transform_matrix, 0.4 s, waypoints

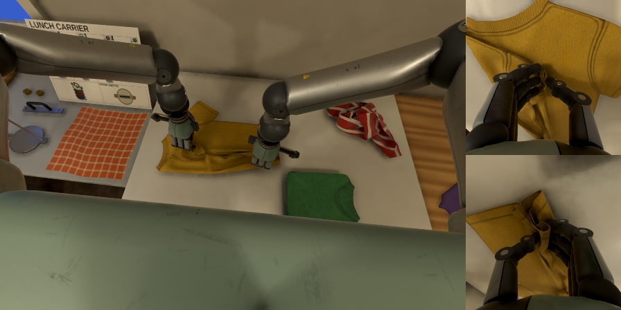R 429 -68 847, 12 -1 -99, -97 23 -12, 6, tips 0 -12 144, 23 11 146, 0 12 146, -23 10 146. L 457 199 858, -1 1 -100, 98 -21 -1, 6, tips 0 12 144, 23 -12 146, 0 -11 146, -23 -12 146. Base. Head 6 64. Camera 117 7 1496, 43 4 -90, 10 -100 0
right matrix: -0.225 -0.967 0.118 0.429 -0.974 0.225 -0.011 -0.068 -0.016 -0.117 -0.993 0.847; gripper: 0.006; thumb: 0.000 -0.012 0.144; index: 0.023 0.011 0.146; middle: 0.000 0.012 0.146; ring: -0.023 0.010 0.146
left matrix: 0.212 0.977 -0.012 0.457 0.977 -0.212 0.010 0.199 0.007 -0.014 -1.000 0.858; gripper: 0.006; thumb: 0.000 0.012 0.144; index: 0.023 -0.012 0.146; middle: 0.000 -0.011 0.146; ring: -0.023 -0.012 0.146
base: 0.000 0.000 0.000
head: 0.098 1.122

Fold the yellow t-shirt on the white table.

right matrix: -0.225 -0.967 0.118 0.430 -0.974 0.226 -0.011 -0.067 -0.016 -0.117 -0.993 0.847; thumb: 0.000 -0.014 0.145; index: 0.023 0.012 0.147; middle: 0.000 0.011 0.147; ring: -0.023 0.011 0.146
left matrix: 0.212 0.977 -0.012 0.458 0.977 -0.211 0.010 0.198 0.007 -0.014 -1.000 0.858; thumb: 0.000 0.013 0.144
